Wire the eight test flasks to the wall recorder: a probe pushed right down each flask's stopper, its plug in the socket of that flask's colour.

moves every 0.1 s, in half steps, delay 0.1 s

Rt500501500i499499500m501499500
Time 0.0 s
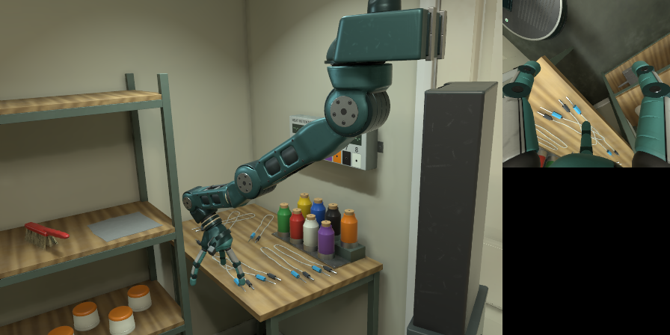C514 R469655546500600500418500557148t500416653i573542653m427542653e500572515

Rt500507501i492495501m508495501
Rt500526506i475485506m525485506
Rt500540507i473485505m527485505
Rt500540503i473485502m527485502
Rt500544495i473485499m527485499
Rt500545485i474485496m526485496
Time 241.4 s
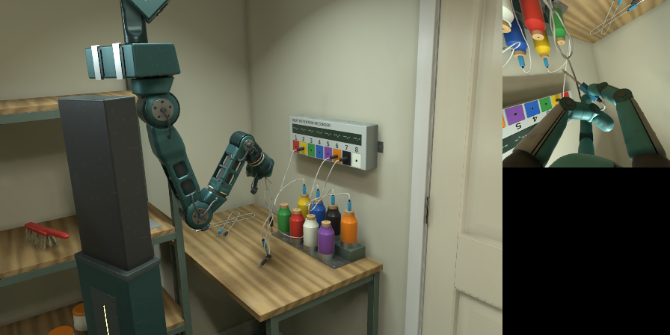C514 R506604631507545589437433540019t500529606i510506652m489506652e449612564

R526570529504546535500
R536554535506548531500
R540544537508550530500
R539532540510550529500
R536522542509550527500
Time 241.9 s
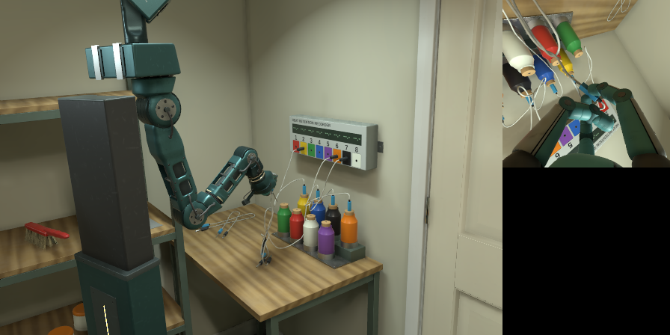C514 R515618640532545583481417553019t500529606i510506652m489506652e448611567

R533514541510550526500
R529508543510550526500
R527504542510552526500
R526502541512552525500
R527502540511550524500
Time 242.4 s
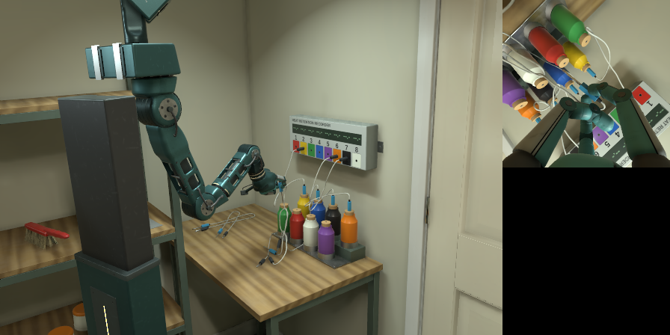C514 R524621651557548566525413542019t500529606i510506652m489506652e455608578

R531502538507546521500
R540508534503530514500
R548516532
R541526523
R526528513
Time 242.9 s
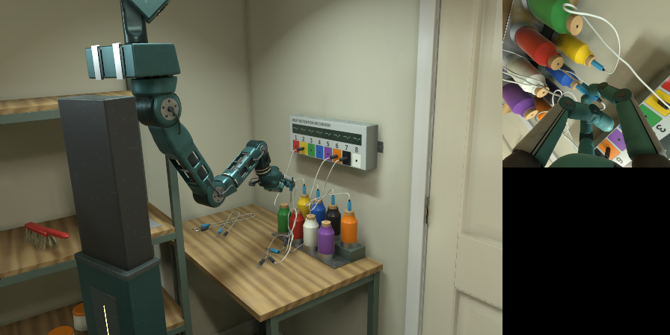C514 R535625659565553554542415532019t500529606i510506652m489506652e463602588

R510518506
hold
R497500499501500497500
hold
hold
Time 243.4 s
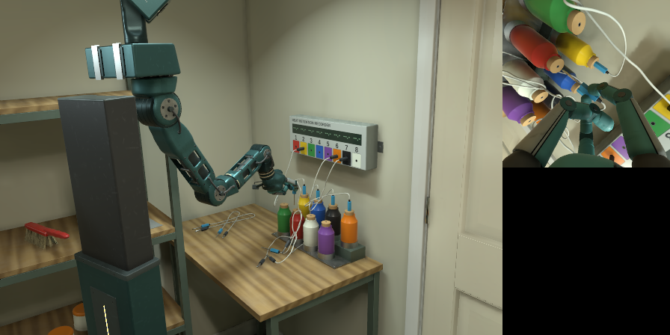C514 R536627660566552555541415532019t500529606i510506652m489506652e463602588

hold
R500502500
R502506499501498497500
R502510499501498495500
R502512499502498492500
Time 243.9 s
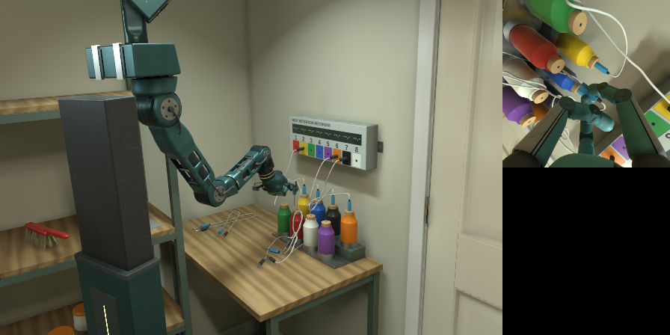C514 R536628660566550555539414531019t500529606i510506652m489506652e462602587

R502512499502498492500
R503512498503498494500
R503510498
R504510500
R505510501
